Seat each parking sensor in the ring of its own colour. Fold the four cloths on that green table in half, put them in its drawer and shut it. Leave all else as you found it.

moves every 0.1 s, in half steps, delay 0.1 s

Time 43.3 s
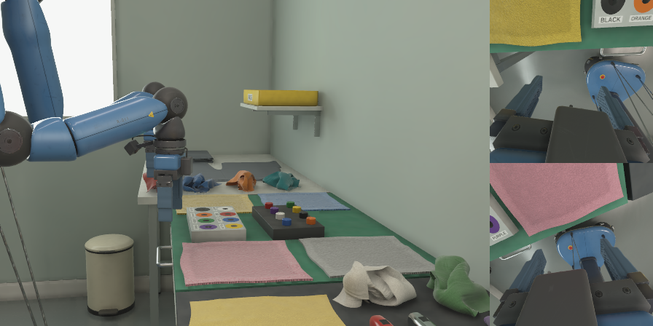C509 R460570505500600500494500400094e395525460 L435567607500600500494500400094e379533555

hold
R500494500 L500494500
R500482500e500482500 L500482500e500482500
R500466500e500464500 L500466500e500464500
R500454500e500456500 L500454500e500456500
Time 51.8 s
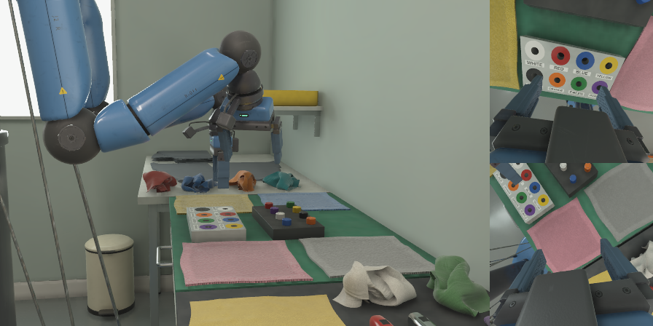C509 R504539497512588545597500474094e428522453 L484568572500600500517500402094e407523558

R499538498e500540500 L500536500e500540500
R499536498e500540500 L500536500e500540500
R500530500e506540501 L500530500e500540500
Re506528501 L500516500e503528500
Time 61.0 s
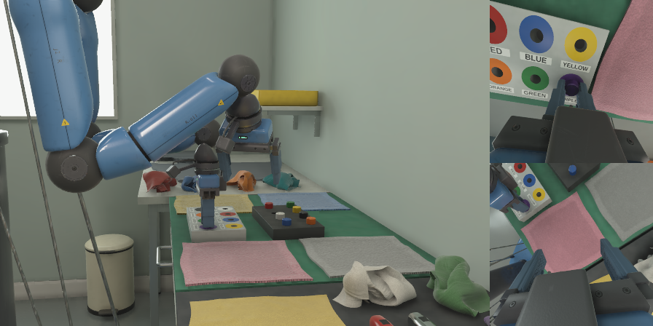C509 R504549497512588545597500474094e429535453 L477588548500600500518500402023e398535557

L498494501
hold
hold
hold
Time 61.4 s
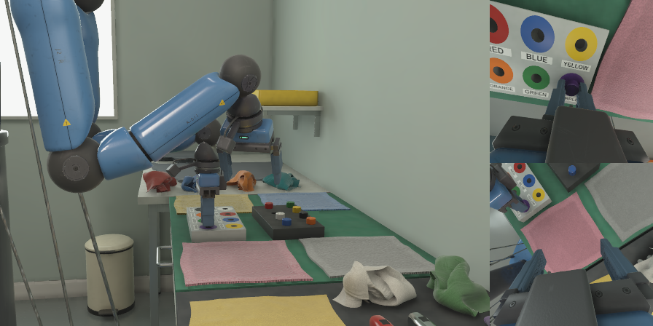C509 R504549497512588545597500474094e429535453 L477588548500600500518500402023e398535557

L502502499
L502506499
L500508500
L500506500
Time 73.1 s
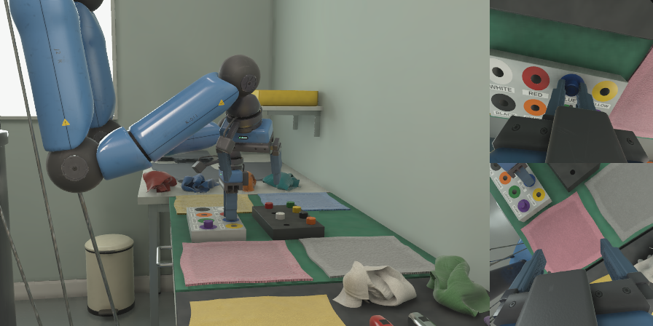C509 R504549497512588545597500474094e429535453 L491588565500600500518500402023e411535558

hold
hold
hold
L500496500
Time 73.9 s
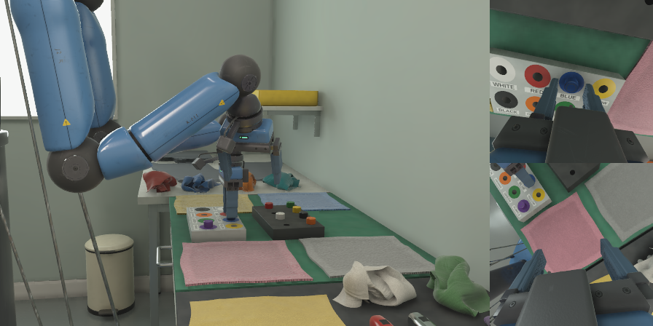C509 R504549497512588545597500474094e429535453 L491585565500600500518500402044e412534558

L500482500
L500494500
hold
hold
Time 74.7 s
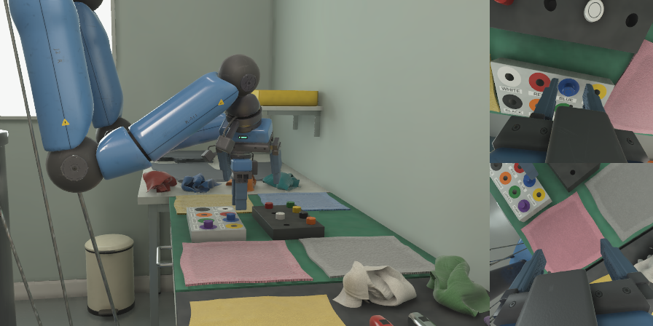C509 R504549497512588545597500474094e429535453 L499581566500600500518500402044e418533559

L569498506
L568498507
L568496507
L565498507
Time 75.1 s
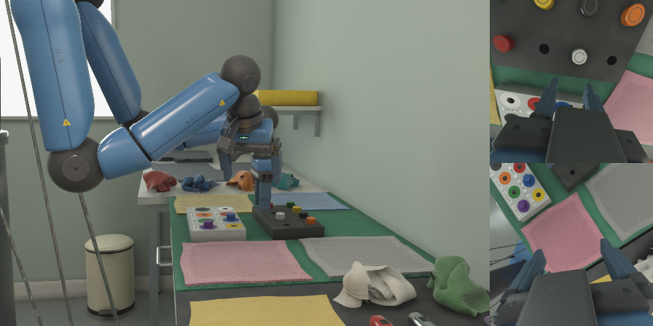C509 R504549497512588545597500474094e429535453 L514581568499600500518500402044e433529560

L551506505
L532514503
L516522501
L504526499500500497496
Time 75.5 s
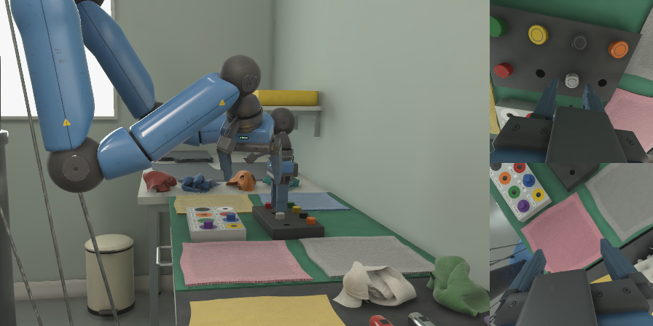C509 R504549497512588545597500474094e429535453 L524583569500600500518500402044e444524561

L497524500
L497518500500500500500
L500510500
hold
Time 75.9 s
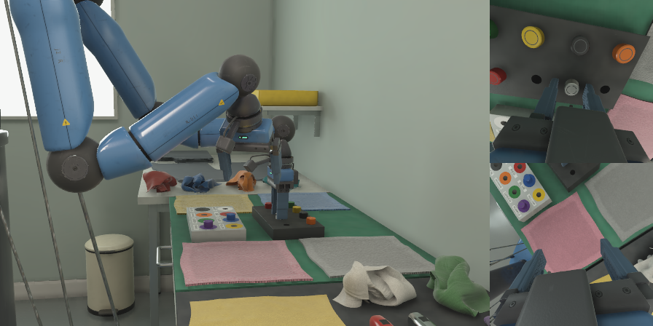C509 R504549497512588545597500474094e429535453 L524588569500600500518500402044e444524561

hold
hold
L498500501500500500460
hold
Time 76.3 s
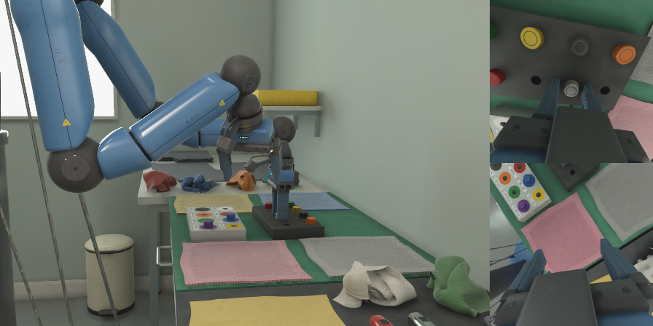C509 R504549497512588545597500474094e429535453 L524588569500600500518500402033e445523561

hold
hold
hold
L500486500
L500472500
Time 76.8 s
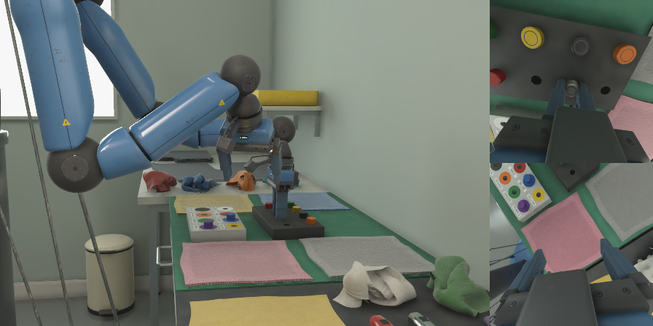C509 R504549497512588545597500474094e429535453 L524588569500600500518500402023e445523561

L500466500
L500466500
L497464502
L491464504
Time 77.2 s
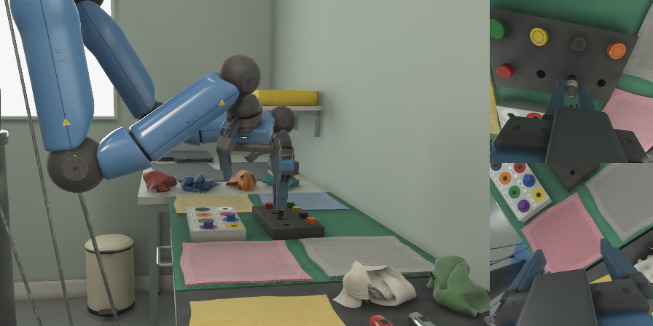C509 R504549497512588545597500474094e429535453 L524581569500600500518500402023e444524561

L478472514
L464482525
L449492535
L438498541
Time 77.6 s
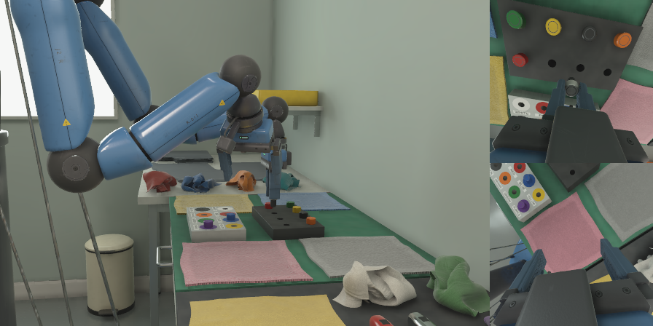C509 R504549497512588545597500474094e429535453 L518575573500600500518500402023e440526562

L433500545
L433502545
L435502543
L436502545
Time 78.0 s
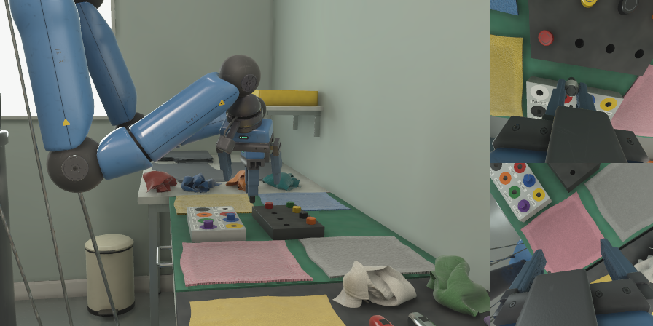C509 R504549497512588545597500474094e429535453 L503576583500600500518500402023e428530564

L436500545
L437502542
L446506535
L459510528
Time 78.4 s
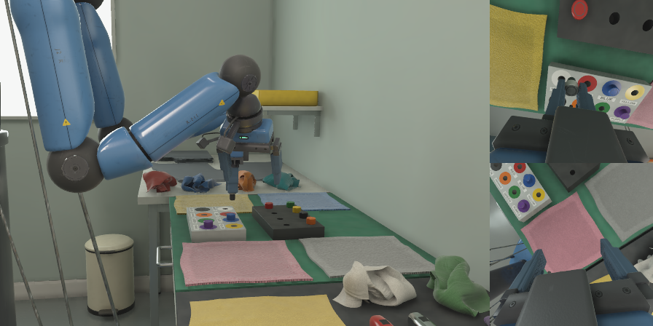C509 R504549497512588545597500474094e429535453 L490576592500600500518500402023e418533564

L479508516
hold
L500500500
hold
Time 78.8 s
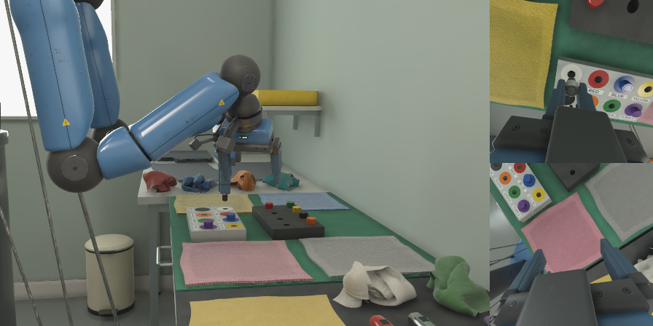C509 R504549497512588545597500474094e429535453 L486577595500600500518500402023e414534563

hold
L500508500
L500518500
L500520500
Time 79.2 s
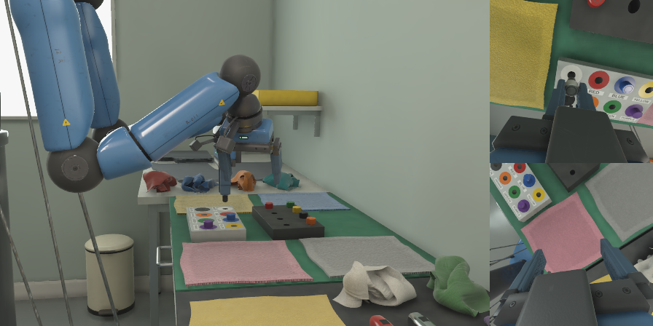C509 R504549497512588545597500474094e429535453 L486579595500600500518500402023e414534563

L500518500
L500516500
L500512500
L500510500
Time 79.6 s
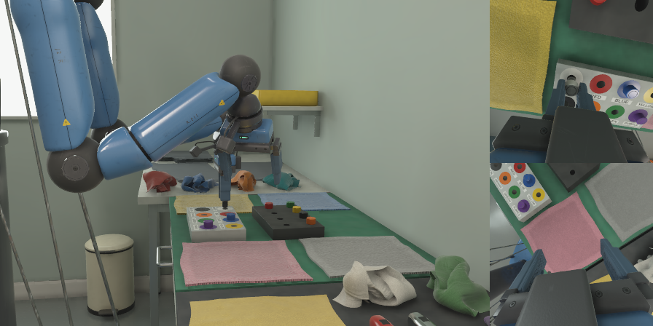C509 R504549497512588545597500474094e429535453 L486583595500600500518500402023e413534563

L499512498
L500512500
L500514500
L500514500
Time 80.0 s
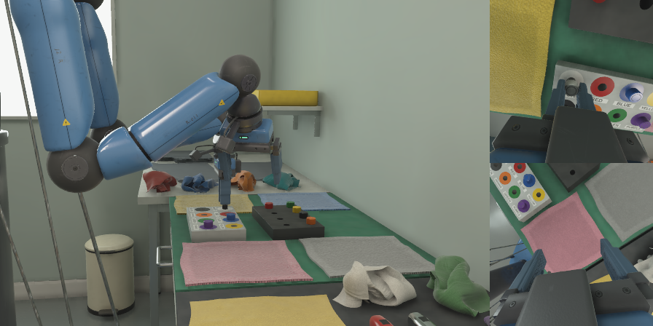C509 R504549497512588545597500474094e429535453 L486585595500600500518500402023e413534563

L500514500
L500512500
L500508500
L498508501
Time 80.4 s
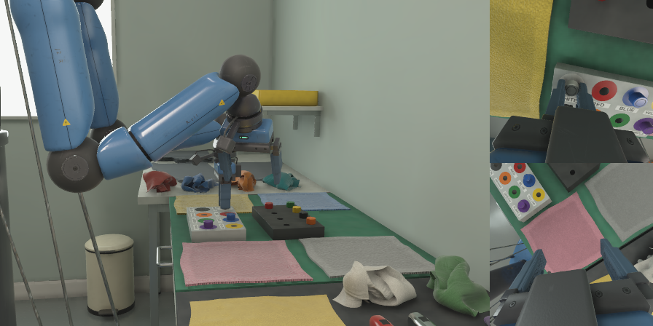C509 R504549497512588545597500474094e429535453 L486588595500600500518500402023e413534563

L500508500
L500510500
hold
hold
L498504501
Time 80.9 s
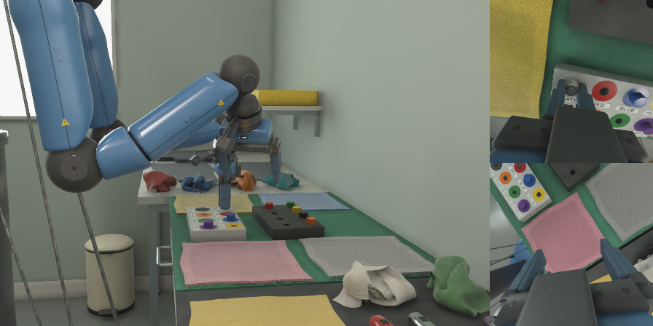C509 R504549497512588545597500474094e429535453 L486588595500600500518500402023e413534563

L498500501500500500521
hold
hold
hold
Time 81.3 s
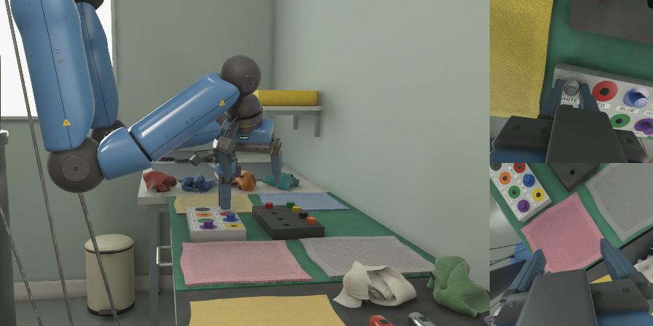C509 R504549497512588545597500474094e429535453 L486589595500600500518500402038e413534562

hold
hold
L500496500
L500486500
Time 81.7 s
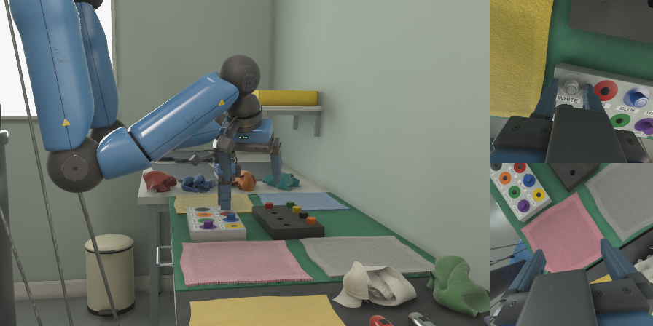C509 R504549497512588545597500474094e429535453 L486588595500600500518500402044e413534562

L500474500
L500468500
L500470500
L500482500
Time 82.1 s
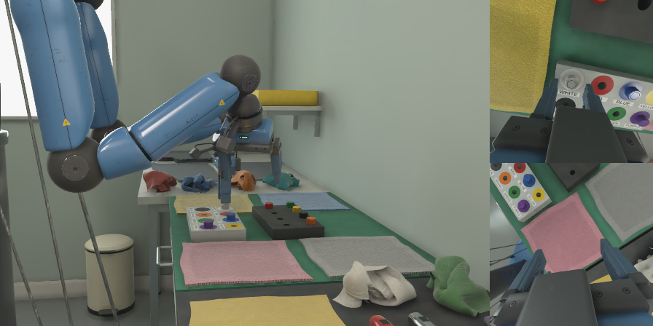C509 R504549497512588545597500474094e429535453 L486583595500600500518500402044e413534563

L500494500
hold
hold
L537498503
L575498507
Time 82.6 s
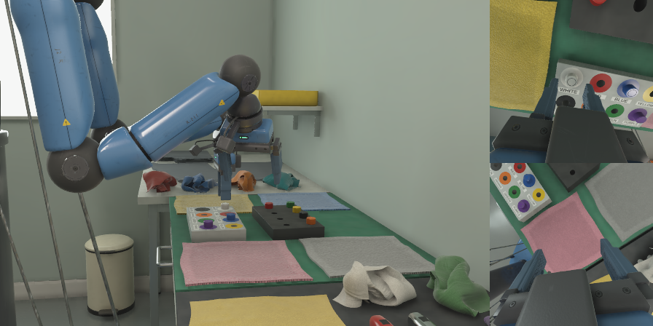C509 R504549497512588545597500474094e429535453 L486582595500600500518500402044e413534563

L590498507
L589498509
L589496509
L583498508
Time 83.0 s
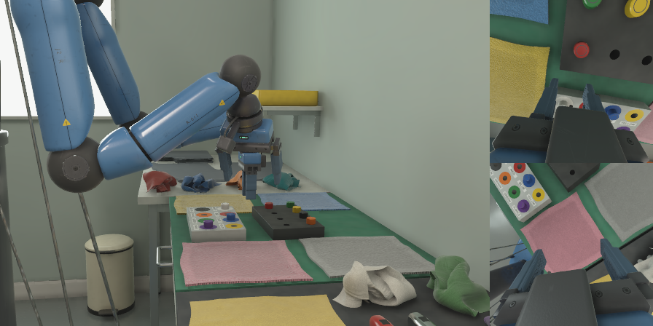C509 R504549497512588545597500474094e429535453 L506581597500600500518500402044e429530568

L559504506
L535514504
L516522501
L504526499500500500496
